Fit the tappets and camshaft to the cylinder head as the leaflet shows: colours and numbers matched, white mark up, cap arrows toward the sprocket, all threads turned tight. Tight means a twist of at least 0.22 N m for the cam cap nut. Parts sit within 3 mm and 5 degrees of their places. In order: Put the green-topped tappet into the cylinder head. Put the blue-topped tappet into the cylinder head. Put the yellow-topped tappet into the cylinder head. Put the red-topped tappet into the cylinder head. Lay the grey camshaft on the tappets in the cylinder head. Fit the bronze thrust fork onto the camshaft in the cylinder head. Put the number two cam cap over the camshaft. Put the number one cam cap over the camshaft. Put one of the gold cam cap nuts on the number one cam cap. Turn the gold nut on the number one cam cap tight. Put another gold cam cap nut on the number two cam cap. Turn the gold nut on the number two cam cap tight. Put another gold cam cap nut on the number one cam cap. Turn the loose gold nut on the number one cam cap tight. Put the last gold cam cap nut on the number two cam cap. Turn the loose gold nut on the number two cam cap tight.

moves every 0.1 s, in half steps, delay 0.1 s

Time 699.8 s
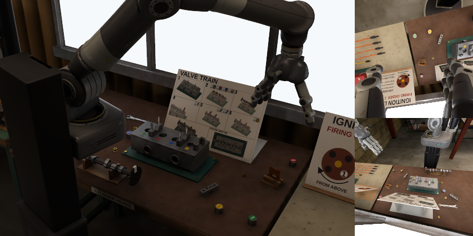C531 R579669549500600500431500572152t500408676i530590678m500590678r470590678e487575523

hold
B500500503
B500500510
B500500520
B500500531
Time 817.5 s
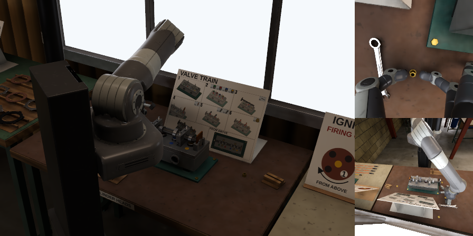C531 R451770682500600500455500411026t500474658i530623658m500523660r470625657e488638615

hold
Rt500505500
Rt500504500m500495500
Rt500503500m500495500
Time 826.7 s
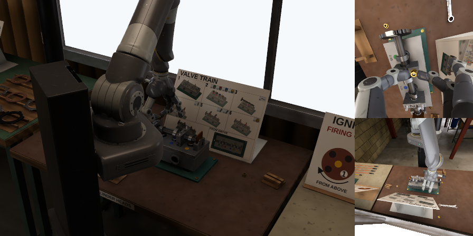C531 R479732642495600494558508581016t500478658i530594676m500517660r470595676e491584589

R499498502497408501500t500501500i500517491r500517490
R498500499500408500500i500516489r500516490
R498500499500408500500i500514489r500514490
R498500499500414500500i500511491r500511491e510506500
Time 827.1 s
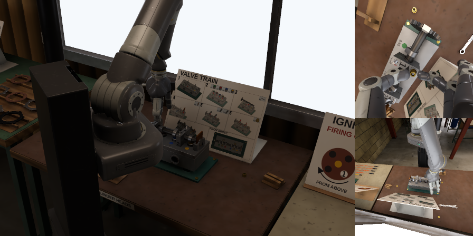C531 R479732642500600490491510599016t500479658i530614665m500518660r470615665e494586589

R498500499500446500500i500508494
Rr500504496
R500500500r500503497
Rr500503497
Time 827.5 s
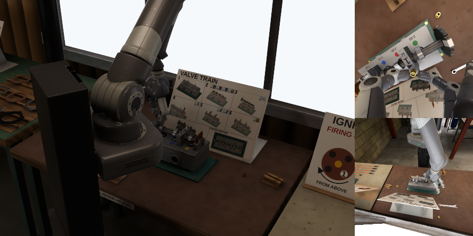C531 R479732642503600491459510591015t500479658i530625657m500518660r470620661e495586589

Rt500505500m500495500r500505496
R500500500498496499500
R502500501499494497500t500505500m500495500
R501500503501498498500t500499500m500495500
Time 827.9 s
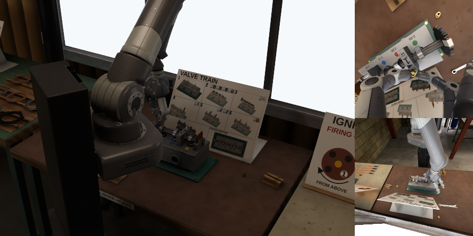C531 R479732642504599490458511590008t500482658i530625657m500514660r470622660e494586589

R499500502500504500500m500498500
R499500502500506500500t500502498m500497498r500501499
R500502500500506500500t500504497i500497503m500496497r500498501
R500500500500508500500t500504498i500495505r500496503
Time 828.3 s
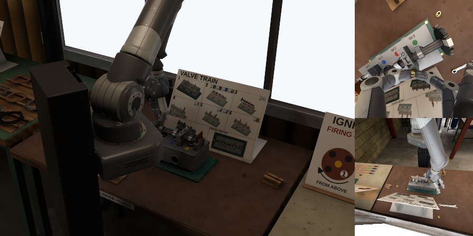C531 R479731643504599490461511591006t500482658i530624658m500512660r470621660e494586590

R500500500500518500500t500504498i500494505r500496503
R502500501500554500500i500495504m500496498r500499501
R502500501502590501500t500505498i500494504m500495497r500500499
R503500499502604501500i500492506m500494497r500499500
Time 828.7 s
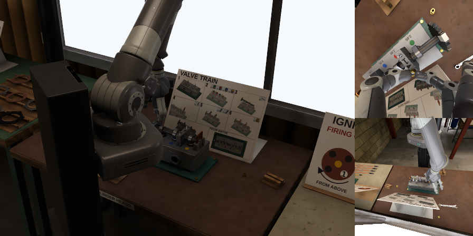C531 R479731643501599489489511599006t500482658i530618663m500512660r470614666e493586590

R503502499500608500500t500506498i500492506r500498502
R503502499500608500500t500506497i500492505m500492496r500492505
R501502498500606500500i500493505r500492505e493490493
R501502498500606500500i500494504r500492505
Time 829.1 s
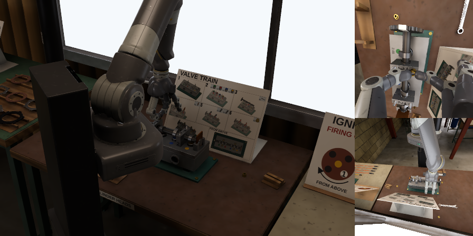C531 R480731643492599493573510568006t500483658i530607670m500512660r470608670e491584589

R502502497500608500500i500494503r500492505
R499502497500606500500i500498501r500492504
R499502497500598500500i500499501r500495503
R501502498500562500500i500497501r500497501
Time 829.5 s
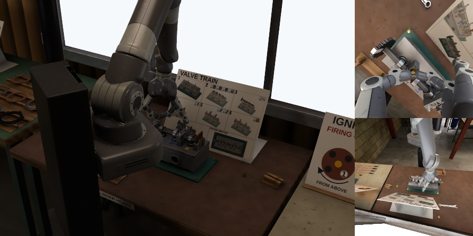C531 R480732642489599501599511495006t500483658i530604673m500512660r470599675e486580588

Ri500498501r500497501
R500500500i500501499
Ri500498501r500497501
Rt500504498i500498501m500494497
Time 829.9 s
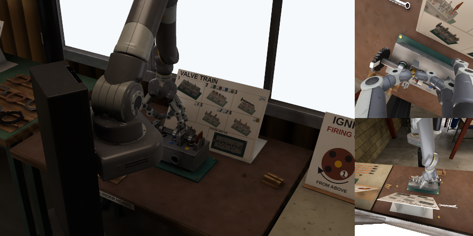C531 R480731642489599502598511486006t500483658i530602673m500512660r470596676e485580587

R500502500500502500500t500501499i500498501m500498499r500501500
R500502500500496500500t500499500i500501500m500501500
R499502502500456500500t500498500m500502500
R498500503500412500500t500496500m500504500
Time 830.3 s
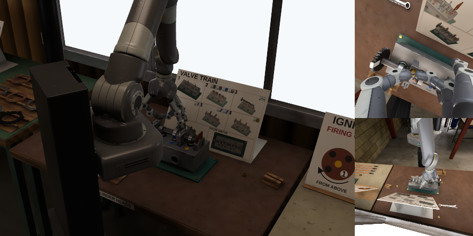C531 R480732642489599501599511491007t500483658i530601674m500512660r470597676e486580588

R498500503500392500500t500496500m500504500
R499500502500388500500t500498500
R497500501498388499500i500509494m500503500r500511494
R497500501498388499500i500515490r500517490
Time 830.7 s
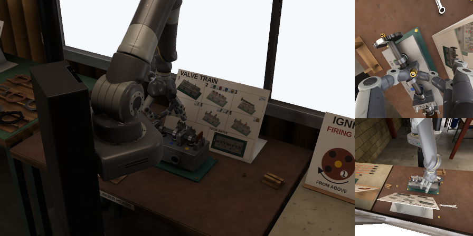C531 R480732642492599493574511566014t500479658i530601674m500516660r470597676e491584589

R497500501500388500500i500513491r500520487e519514504
R498500499500388500500i500512491r500515489
R500500500500388500500i500510492r500511491
R497500501500396500500i500509493r500507494
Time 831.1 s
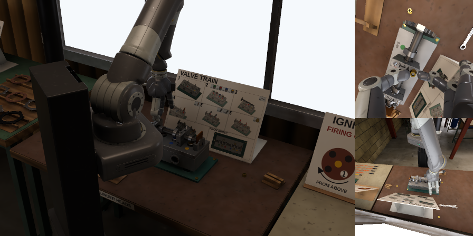C531 R479732643500599490497510599016t500479658i530617663m500518660r470618662e495586589

R498500499500438500500r500505496
R498500499500480500500i500502498
Ri500502498
R500500500
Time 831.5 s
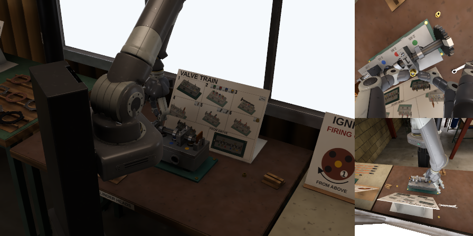C531 R479732643504600491459510591016t500479658i530623659m500518660r470625657e495586589

Rt500504500i500502498m500496500
R501500498501508498500t500505500
R500500500499514497500t500505500m500495500
R500500500498508499500t500504500m500495500
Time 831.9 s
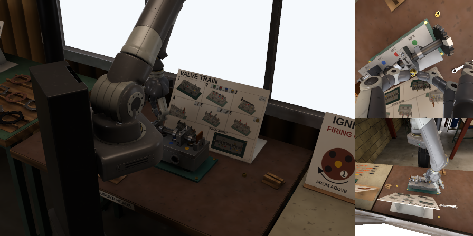C531 R479732643504599490464510593009t500483658i530622660m500515660r470625657e494586589

R499500502500498500500t500499500m500495500
R499500502502498501500t500498500m500499500
R500502500500502500500t500501498m500498498r500499501
R500502500500508500500t500504498i500499500m500497498r500495504
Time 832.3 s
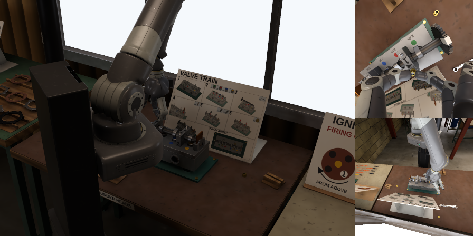C531 R479732643504599490465510593007t500482658i530622660m500512660r470625657e494586589

R500500500500518500500i500498502r500493506
R502500501500552500500i500497502r500493506
R503500499500588500500i500499501m500496498r500492506
R503500499500604500500t500504498i500498501m500495497r500493505
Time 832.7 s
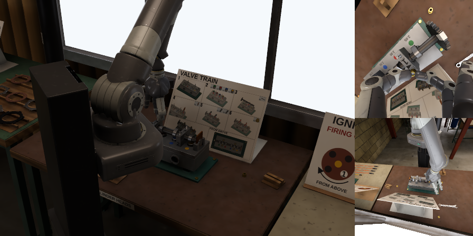C531 R479732643500599489503511599006t500483658i530615665m500512660r470617664e493586590

R503500499500604500500t500505498i500499501m500494497r500494504
R503500499502604501500i500497502m500493497r500492505
R502500497500606500500i500494504m500492496r500492505e493488493
R502502497500606500500t500506497i500495504r500492505
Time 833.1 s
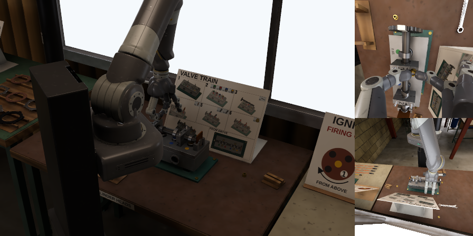C531 R480732643493599492567510573006t500483658i530613667m500512660r470609669e491584589

R502502497500604500500i500498501r500492505
R501502496500604500500r500493504
R501502496500596500500
R499500497500558500500
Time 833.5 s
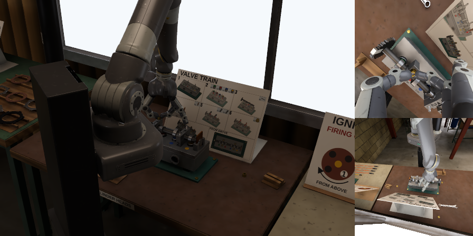C531 R480732642489599501599511494006t500483658i530604673m500512660r470599675e486580588

R501500498498520499500i500504497r500497501
hold
hold
R501502498501500498500t500504498i500505497m500494497r500498501
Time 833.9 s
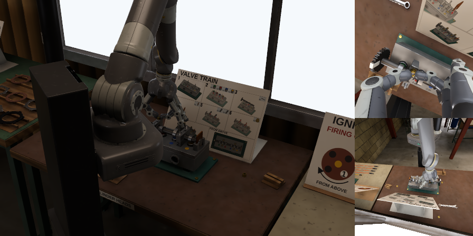C531 R480732642490599501598510485006t500483658i530602674m500512660r470596676e485580588

R500502500501494498500t500501499i500502499m500498499r500501500
R500502500500456500500t500499500i500501500m500501500
R497502501499412502500t500498500m500502500
R497500501499392502500t500496500m500504500
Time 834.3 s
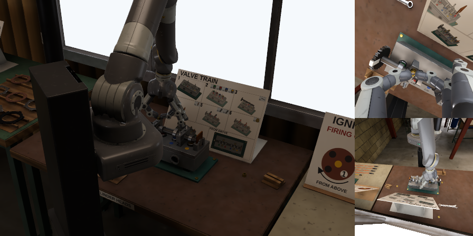C531 R480732642490599498598510518008t500482658i530602674m500513660r470597676e487581588

R498500503500388500500t500496500i500499501
R498500503500388500500t500498500i500503498m500504500r500505497e527518506
R499500502500386500500i500512492r500514491
R500500500500388500500i500516489r500516490
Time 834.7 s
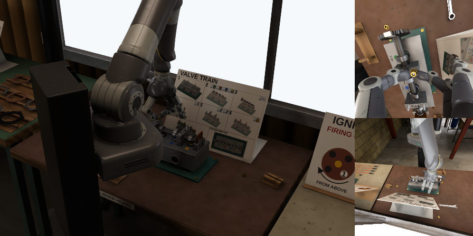C531 R480732642495599491549510586015t500479658i530606672m500517660r470602673e493585589

R496500499498388499500i500515489r500518488
R496498502498388499500r500514490
R497500501500396500500i500506494r500510492
R499500497500438500500i500505495r500506495
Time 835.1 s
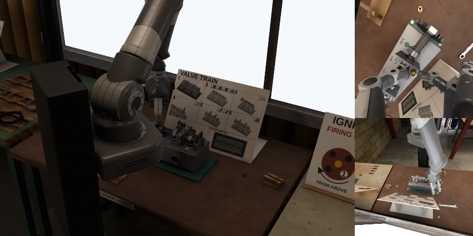C531 R479732643502599490477511597016t500479658i530620661m500518660r470620661e495586589

R498500499500480500500
R500500500
hold
hold
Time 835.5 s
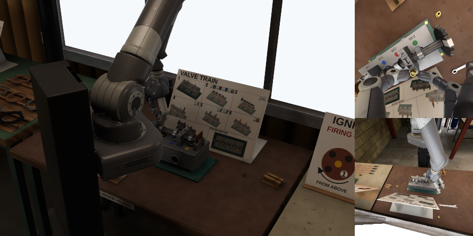C531 R479732643504599490460510591016t500479658i530624657m500518660r470625657e495586589

hold
R500500500500488500500t500505500m500495500
R499500502500480500500
Rt500505500
